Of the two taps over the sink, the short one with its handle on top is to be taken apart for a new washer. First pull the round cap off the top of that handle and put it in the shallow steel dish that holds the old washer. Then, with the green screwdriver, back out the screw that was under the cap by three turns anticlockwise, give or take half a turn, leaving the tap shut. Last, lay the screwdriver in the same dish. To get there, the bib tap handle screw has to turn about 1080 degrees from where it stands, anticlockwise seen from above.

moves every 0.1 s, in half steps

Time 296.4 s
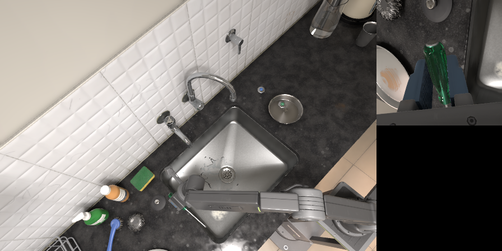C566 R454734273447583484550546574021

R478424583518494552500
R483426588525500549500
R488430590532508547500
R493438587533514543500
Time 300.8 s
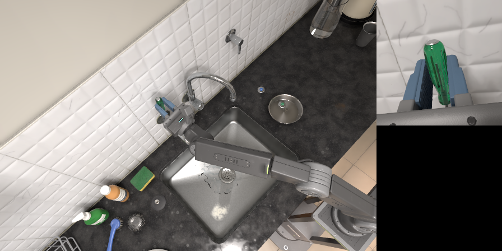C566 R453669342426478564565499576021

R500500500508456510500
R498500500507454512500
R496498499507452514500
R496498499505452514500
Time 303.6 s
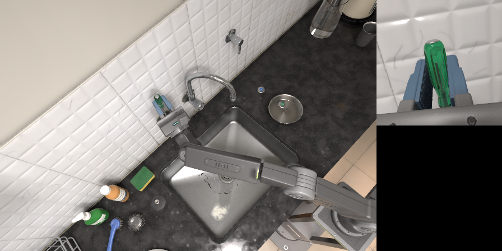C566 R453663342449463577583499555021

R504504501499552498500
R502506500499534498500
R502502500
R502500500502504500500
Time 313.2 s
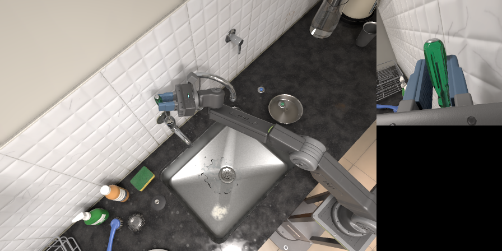C566 R452666341404476484484500599021

R501504504500500498500
R501492502
R501486502502508500500
R501484502502518500500
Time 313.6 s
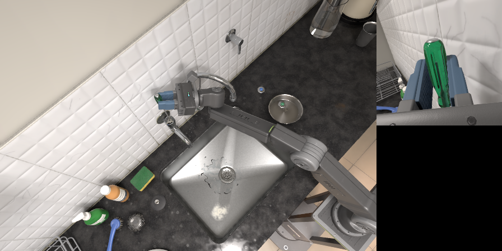C566 R452664341404476487487499599021

R498492501500538500500
R500494502500558500500
R500500500500560500500
R501504502500552500500
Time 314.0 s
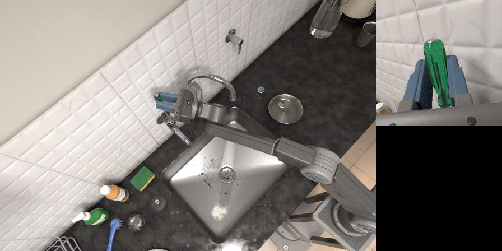C566 R452664342406475523524499597021

R501502502500548500500
R500500500498546500500
R500500500498544500500
R501502502500544500500
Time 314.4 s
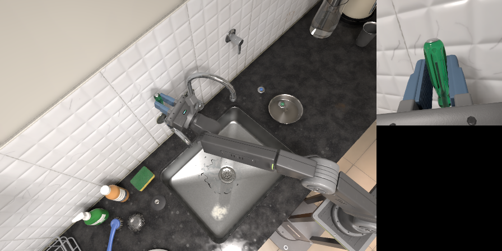C566 R453664342418476552553500585021

R501502502500546500500
R501500502500552500500
R504500501500558500500
R506502501500560500500
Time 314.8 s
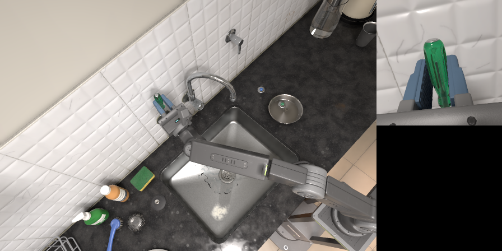C566 R453663342443475579581500558021

R504502499500556502500
R504502499501552502500
R505504497501542502500
R506504499501528502500
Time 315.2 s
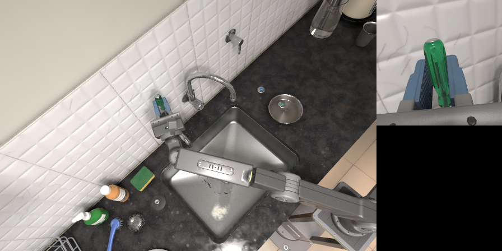C566 R454664342473474593596502528021

R504500499501514502500
hold
R500498500
R500500500500500500500
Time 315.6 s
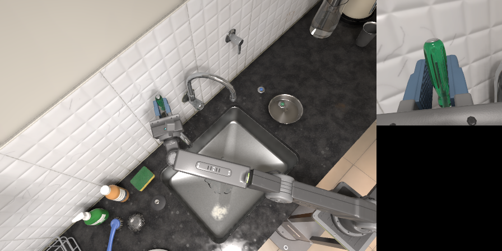C566 R454664342477474594597502524021

hold
hold
R505506497503504503500
R507512496507506506500
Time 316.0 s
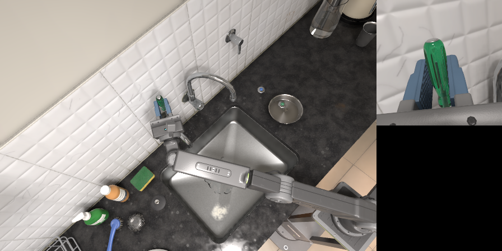C566 R455665341479472594597503523021

R503520497503504503500
R498522500498502500500
R496522501497496497500
R493522502497490495500
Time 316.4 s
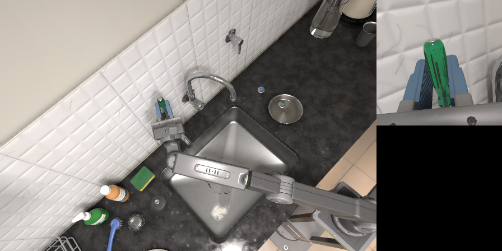C566 R455666341479470593597504523021

R490518506496476493500
R488516507494462492500
R488516507494452492500
R489516503494448492500
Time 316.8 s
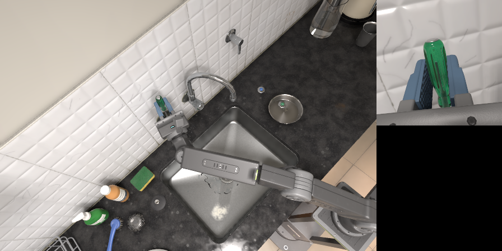C566 R454666342454473584587501548021

R491516502496446493500
R494516501495446495500
R496516501495448495500
R496516499497450495500
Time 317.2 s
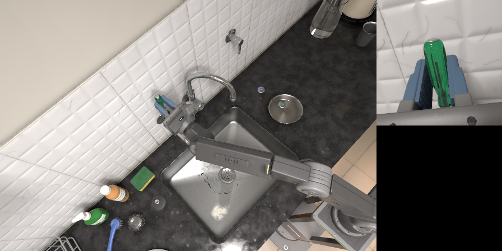C566 R453666342426474562564500577021

R498516500497452495500
R498516500497452495500
R498516500497452495500
R499514498499450496500
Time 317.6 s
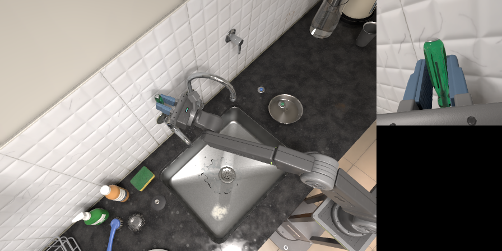C566 R452666342409474533534501594021

R499514498499448496500
R499514498499446496500
R499514498501446496500
R499514498501446496500
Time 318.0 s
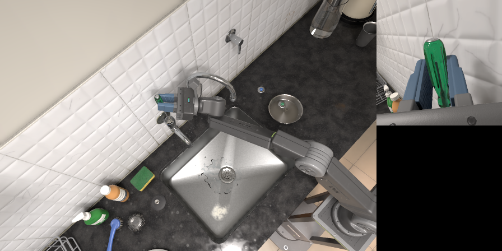C566 R452666341403475497497500600021

R500510498501456496500
R502500500500476498500
R502490500500496500500
R502486500500510500500
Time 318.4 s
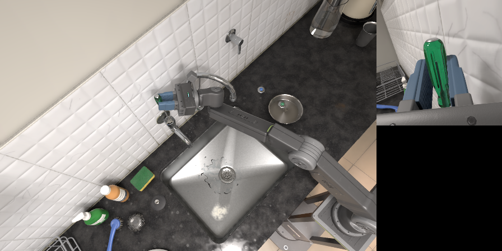C566 R452665341405475484483500599021

R502486500500526500500
R499492504500546500500
R499496504500558500500
R500500502500558500500
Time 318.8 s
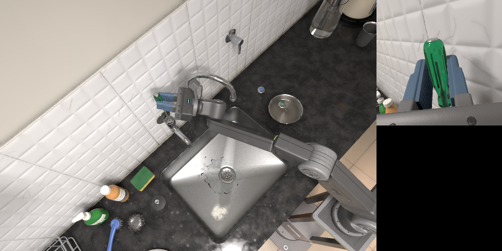C566 R452664341404475515515500599021

R501502502500554500500
R501502502500550498500
R500502502500546498500
R500498500500544500500
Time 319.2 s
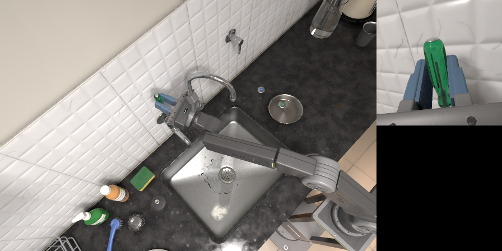C566 R452664342415475547548500588021

R502500500500546500500
R501500502500548500500
R503500503500552500500
R504502501501558502500
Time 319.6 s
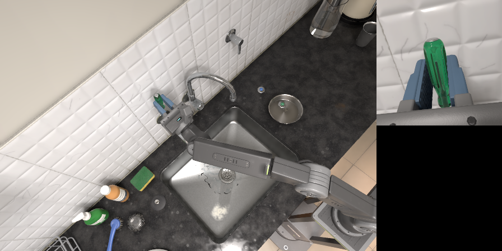C566 R453663342437474573576500565021

R506502499501560502500
R509504496501558504500
R512500495502554507500
R509504496503542505500
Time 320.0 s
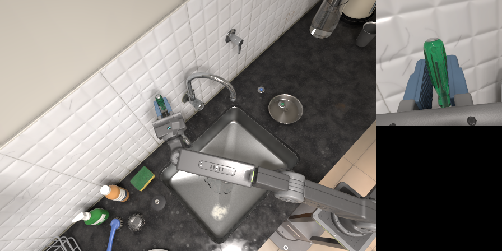C566 R455664341472472592595503530021

R507504496503528505500
R504502499503514503500
hold
R500498500
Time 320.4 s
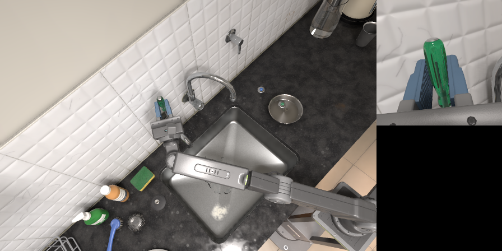C566 R455665341481470593598504521021

hold
hold
hold
R500504500
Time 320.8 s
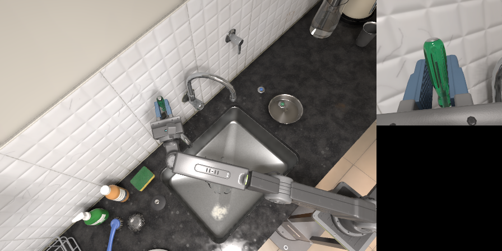C566 R455665341480470593598504522021

R500510500500500502500
R500520500
R498524501499500498500
R493526502497496495500
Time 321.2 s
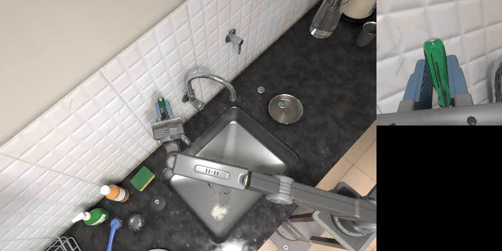C566 R456666341481469593597505522021

R491526504495490495500
R488522507496476493500
R488520507494462490500
R490520508494452492500
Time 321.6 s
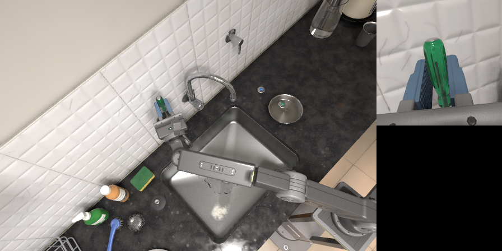C566 R454666342462471588592502540021

R491516504495448495500
R491514502495446495500
R492514500495446495500
R494514501497448495500
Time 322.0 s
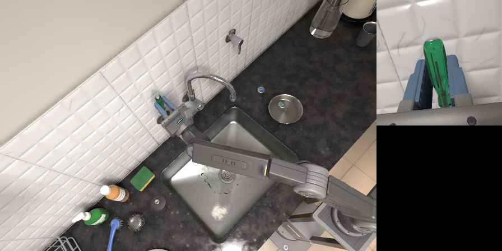C566 R453666342432473568570501571021

R496514499497448495500
R498514500497450495500
R498514500497452495500
R498514500499452496500
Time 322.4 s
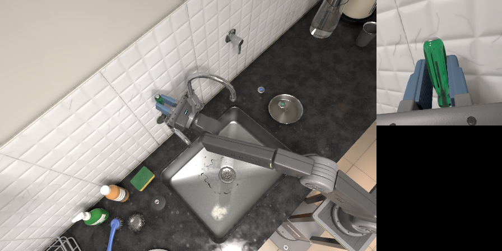C566 R452666342412474540542501591021

R499514498499450496500
R499514498499448496500
R499514498499446496500
R499514498501446496500
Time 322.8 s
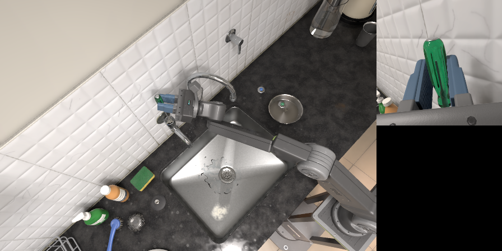C566 R452666341404474505505501600021

R499512498500446498500
R500508498500458498500
R502498499500478500500
R502490500500498500500
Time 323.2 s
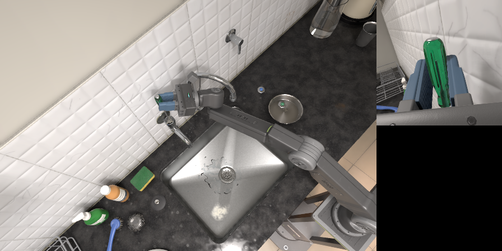C566 R452666341405474483482500598021

R502484500500510500500
R500486500500526500500
R499494504500546500500
R499498504500558500500
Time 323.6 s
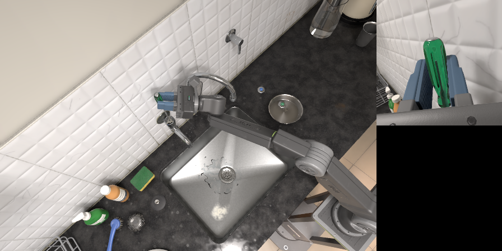C566 R452664341404473505506500600021

R501502502500560500500
R501502502498556500500
R500502502499552498500
R500500502500548498500
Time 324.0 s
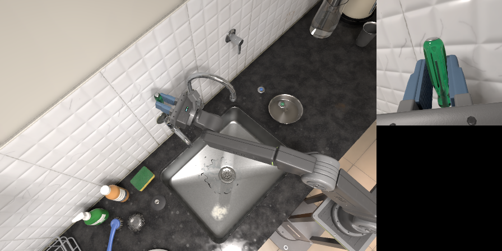C566 R452664342413474542543500590021

R502500500500548500500
R501500502500548500500
R502502500500550500500
R504500501500554502500
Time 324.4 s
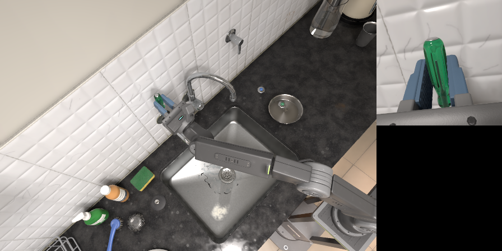C566 R453664342433473569572501570021

R506502501501560502500
R506502499501560502500
R509504496501556504500
R510502494503550505500
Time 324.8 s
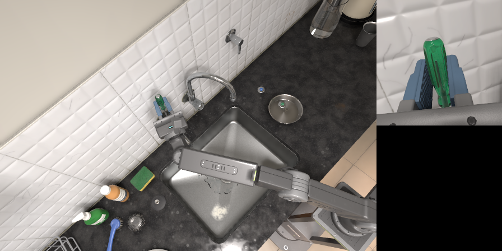C566 R454664341467471590594503535021

R507504496503538505500
R507504498503522505500
R504500499501510502500
hold
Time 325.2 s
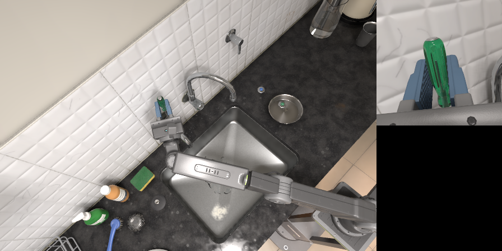C566 R455665341481470593598504521021

hold
hold
R500504500502500500500
R500510500504498501500
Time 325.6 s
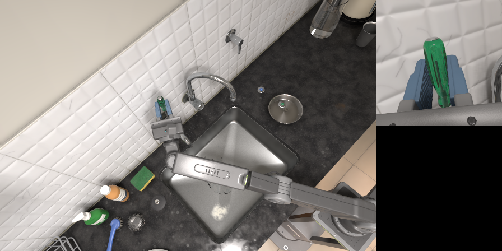C566 R455665341481469593598504521021

R498520500502498499500
R496522501499498498500
R495522503497496497500
R493520504495490497500
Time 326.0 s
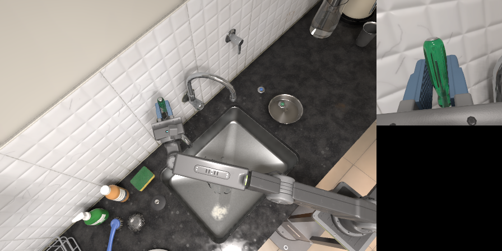C566 R455666341480468592597504523021

R490518506495476495500
R488514507496462493500
R490512508496452493500
R490512506496448493500
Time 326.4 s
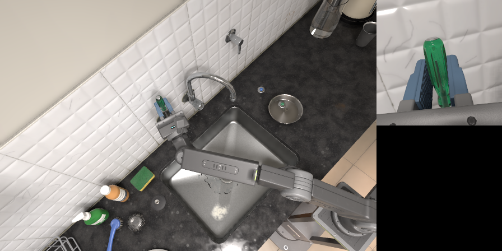C566 R454666342457470586589501545021

R491512502496446493500
R494514501497446495500
R496514499497448495500
R496514501497448495500
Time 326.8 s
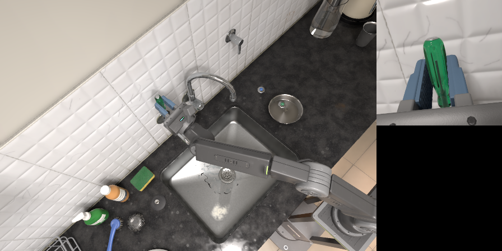C566 R453666342425472560563500578021

R498512500497448495500
R498512500499448496500
R498512500499450496500
R498512500499448496500
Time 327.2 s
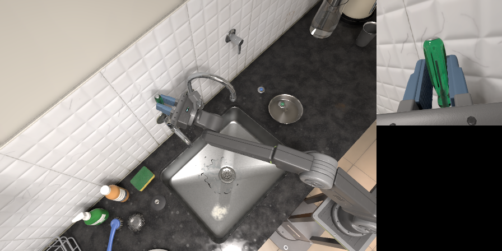C566 R452666342409472530531500595021

R499512498501448496500
R499512498501446496500
R499512498501446496500
R500512498500448498500
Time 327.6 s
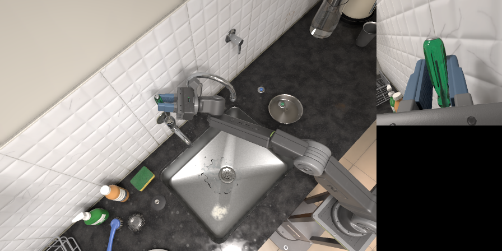C566 R452666341404473493493500600021

R502506499500462498500
R502496500
R501488502500502500500
R501484502500514500500
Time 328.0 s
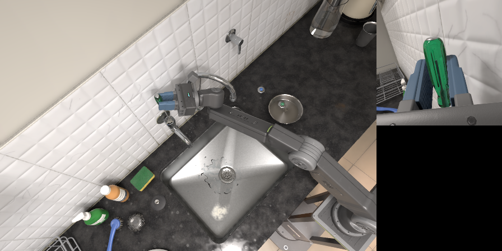C566 R452665341405473485484500599021

R500488500500530500500
R500494502502550500500
R500500502500558500500
R501502502500558500500
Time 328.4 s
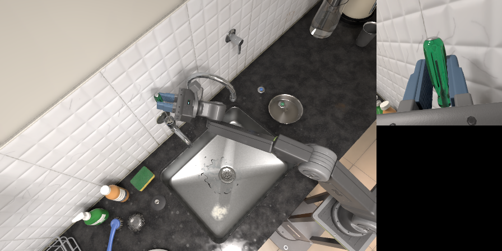C566 R452664341405473512513499599021

R501502502500556500500
R501500502500552500500
R500500502498548500500
R501500502500550500500
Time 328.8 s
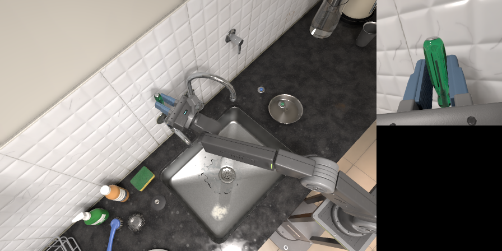C566 R453664342418473550552500585021

R501502502500552500500
R502500500500554500500
R504500501500558502500
R506502499501562504500
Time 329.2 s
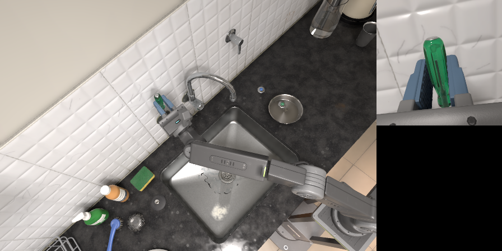C566 R453664342444471578581501558021

R509504498503560505500
R509502496503556505500
R509502496503544505500
R508504494503530505500
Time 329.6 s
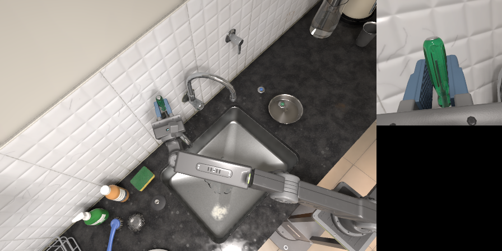C566 R455665341476468592597503526021

R507502498501516504500
hold
hold
R498504501502500499500
